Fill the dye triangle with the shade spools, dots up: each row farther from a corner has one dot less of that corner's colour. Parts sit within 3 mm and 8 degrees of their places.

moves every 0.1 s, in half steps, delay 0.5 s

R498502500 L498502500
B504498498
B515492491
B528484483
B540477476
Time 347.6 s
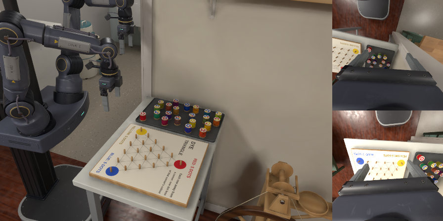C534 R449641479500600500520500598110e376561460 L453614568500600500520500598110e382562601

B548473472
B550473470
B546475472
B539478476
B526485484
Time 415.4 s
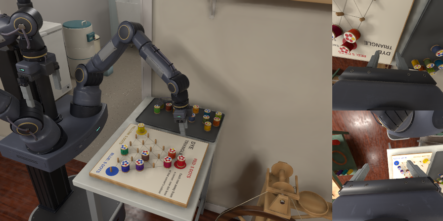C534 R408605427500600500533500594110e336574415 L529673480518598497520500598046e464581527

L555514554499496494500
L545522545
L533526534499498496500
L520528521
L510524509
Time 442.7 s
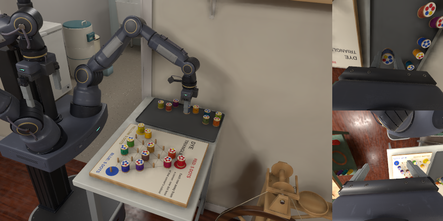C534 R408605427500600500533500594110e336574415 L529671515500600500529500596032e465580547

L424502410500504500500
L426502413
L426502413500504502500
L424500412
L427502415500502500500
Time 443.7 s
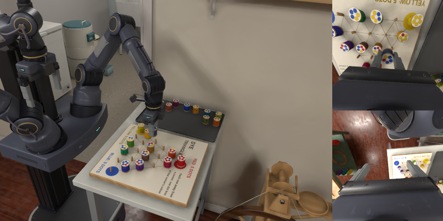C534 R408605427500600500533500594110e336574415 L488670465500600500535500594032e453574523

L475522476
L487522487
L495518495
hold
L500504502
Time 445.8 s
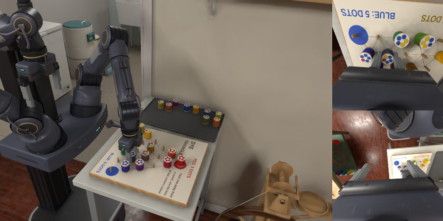C534 R408605427500600500533500594110e336574415 L471686445500600500536500593034e452581505

hold
L500488502
L500474502
L501456506e498482526
L505446515
L516456545500498500500
L524474571
L533490594500496500500
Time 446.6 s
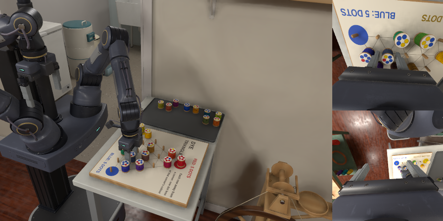C534 R408605427500600500533500594110e336574415 L472684445500600500536500593046e451580506

L537498605500496500500
L538502610500494500500
L538502610500494500500
L538502610500494500500
L540502610502494500500
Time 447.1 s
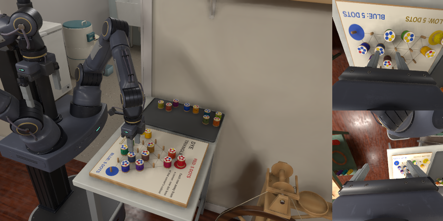C534 R408605427500600500533500594110e336574415 L475674456500600500535500594046e451573520

L540502608502494500500
L539502612500494500500
L538502612500494500500
L538502610500494500500
L540502610502494500500
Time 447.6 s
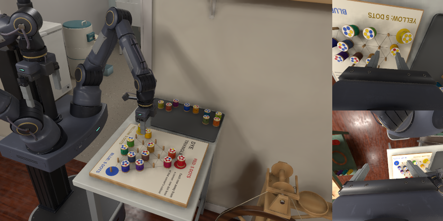C534 R408605427500600500533500594110e336574415 L485674485500600499530501595046e450569539

L540502610502494500500
L538500610
L538502608500496498500
L535506597500496498500
L532512590500496500500
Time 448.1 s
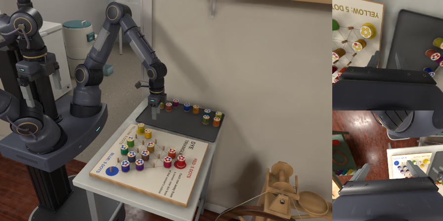C534 R408605427500600500533500594110e336574415 L496674514500600499525501597046e448567554

L524520571500496500500
L518528556
L511530531
L506528518
L503518507
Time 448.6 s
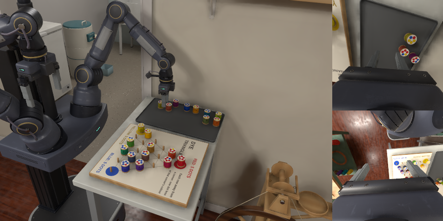C534 R408605427500600500533500594110e336574415 L505675541500600499521501598046e447569562

L500510502
hold
hold
hold
L500514498
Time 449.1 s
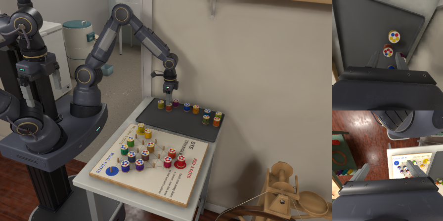C534 R408605427500600500533500594110e336574415 L509681551500600499520501598046e451571564

L500528498
L500538500
L498540501500500500481
L498530501
L498518500
L500506500
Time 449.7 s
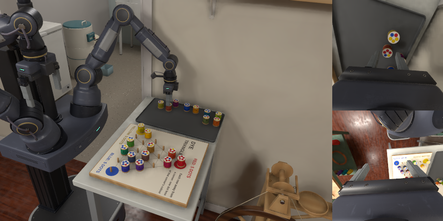C534 R408605427500600500533500594110e336574415 L509683552500600500520500598046e452572564

hold
hold
L500504500500500500492
hold
hold
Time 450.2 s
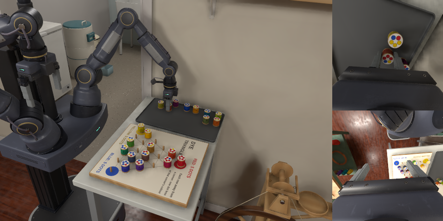C534 R408605427500600500533500594110e336574415 L509690552500600500520500598032e457575563

L500492500
L500474500
L499446498
L498424491
L497424470500502500500
L494434447
L491460418500504500500
L489484399500504500500
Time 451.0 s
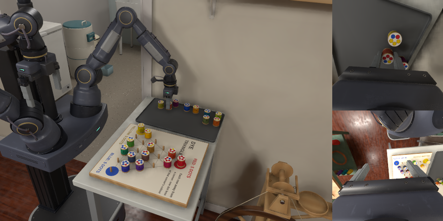C534 R408605427500600500533500594110e336574415 L509686551500600500520500598032e455574563

L487498390500506500500
L486500384500506500500
L486502384500506500500
L486502384500506500500
L488502386498506500500
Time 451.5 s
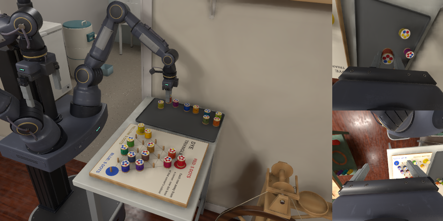C534 R408605427500600500533500594110e336574415 L508670535500600500522500597032e447568560

L488502386498508500500
L486502384498508500500
L486502384500506500500
L486502384500506500500
L488502386500506500500
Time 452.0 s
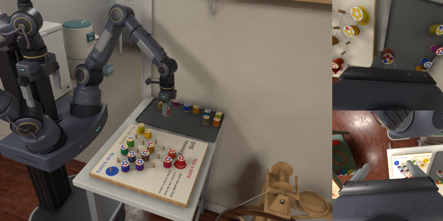C534 R408605427500600500533500594110e336574415 L505670508500600501527499596032e452569549

L487500390498504500500
L487502390498504500500
L489508405498504500500e512536439
L491516424
L495524452500502500500
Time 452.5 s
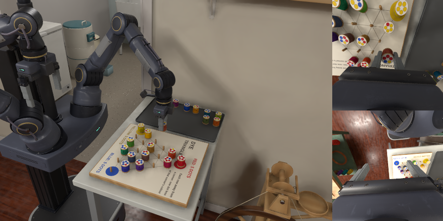C534 R408605427500600500533500594110e336574415 L501670474500600501534499594032e458575528

L496524474
L498518491
L500510500498500500500
L500506502
hold
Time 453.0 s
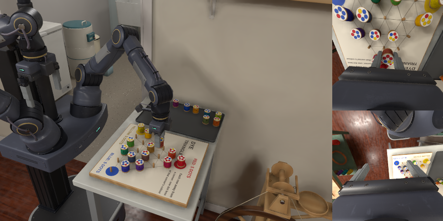C534 R408605427500600500533500594110e336574415 L499672452500600500536500593032e460583514

hold
hold
L500516502
L500530502
L500542502
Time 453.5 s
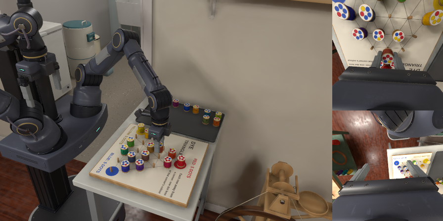C534 R408605427500600500533500594110e337574415 L499676450500600500536500593032e461585511

L498542501
L498534501
L500520502500500500514
L500510502
hold
L498504500
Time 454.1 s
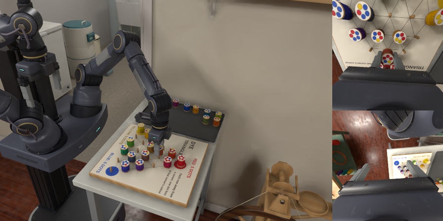C534 R408605427500600500533500594110e337574415 L499682450500600500536500593032e463588509

hold
hold
hold
hold
hold
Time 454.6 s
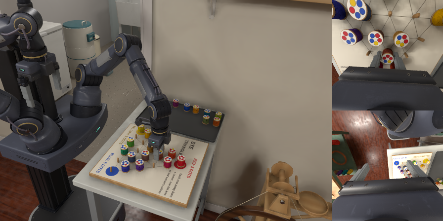C534 R408605427500600500533500594110e337574415 L499686450500600500536500593043e463589509

L500488502
L500474502
L503454505
L509446512499500498500
L527454535499500496500
L544474558499498494500
L562488578497498493500
L568498586496498493500
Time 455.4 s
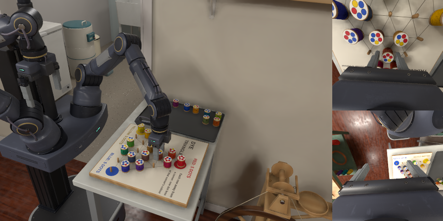C534 R408605427500600500533500594110e337574415 L499682450500600500536500593046e462587510

L573502593496496491500
L573502593496496489500
L573500591497496487500
L572500589496496489500
L572500589496496489500
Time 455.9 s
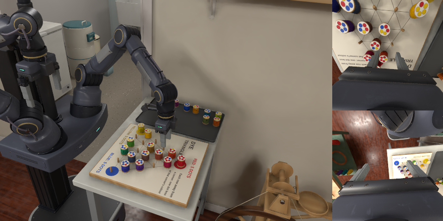C534 R408605427500600500533500594110e337574415 L510673463505600498536500593046e463582522

L572500589496496489500
L572502589496498489500
L571502591496498489500
L567502583496496489500
L562502578498496491500
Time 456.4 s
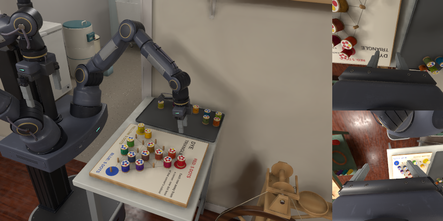C534 R408605427500600500533500594110e336574415 L529673488514599495532500595046e466581535

L554508566499498494500
L546512558499498494500
L537520546
L527526535499500496500
L517528523
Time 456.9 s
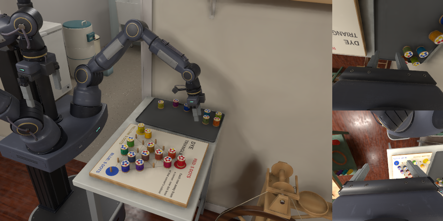C534 R408605427500600500533500594110e336574415 L547674510524597492529500596046e470584546

L508524510
L501516502
L500510502
hold
hold
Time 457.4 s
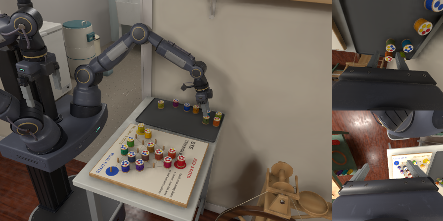C534 R408605427500600500533500594110e336574415 L558678523528596492529500596046e474590551

hold
L498516500
L498530500
L498540501
L500540502498498500481
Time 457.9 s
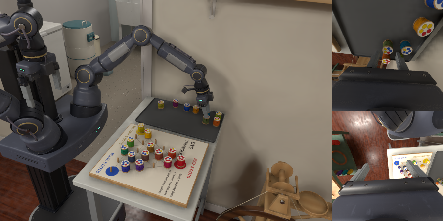C534 R408605427500600500533500594110e337574415 L558681524528596492529500596046e475591551

L500532500
L498518500500500500500
L498506500
hold
hold
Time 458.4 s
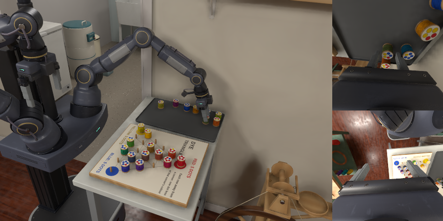C534 R408605427500600500533500594110e337574415 L558687524528596492528500596046e476593550

hold
L500502500500500500492
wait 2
L498488500
L498472500
L496446499
L493426496e477468511
L477424482500502500500
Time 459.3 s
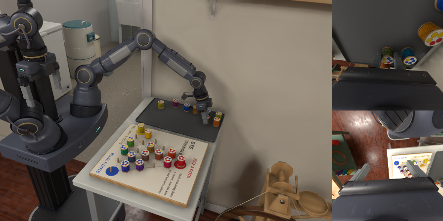C534 R408605427500600500533500594110e337574415 L558690524528596492528500596032e478595550

L458436470
L434462450500502500500
L419482436500502500500
L412496430
L408500429500502500500
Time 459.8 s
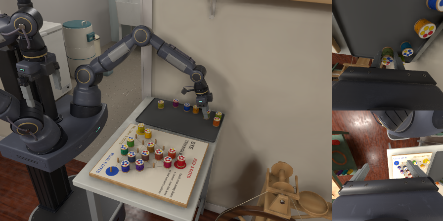C534 R408605427500600500533500594110e336574415 L557678523528596492528500596032e472588551

L408502427500504502500
L410502430500504502500
L408502427500504500500
L410502430
L410500430500504500500
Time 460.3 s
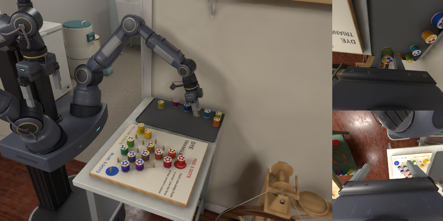C534 R408605427500600500533500594110e336574415 L538670508529595491530500595032e461576546

L410502430
L408502429500504502500
L412502430
L415502433
L422502439500502500500
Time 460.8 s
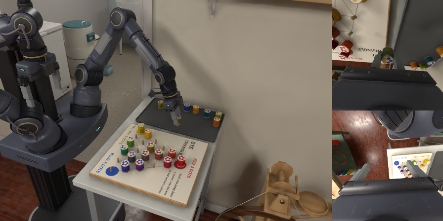C534 R408605427500600500533500594110e336574415 L517670490528595491532500595032e453570540

L430502447
L439506453500502500500
L449512461
L462516470500502502500
L474522481
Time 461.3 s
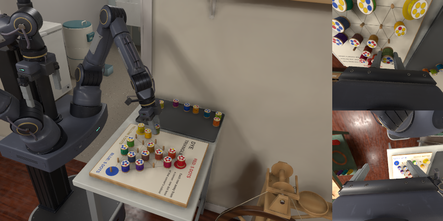C534 R408605427500600500533500594110e336574415 L492670470528596490535500594032e443566528

L486522491
L495518497
L498508500
L500504500
hold
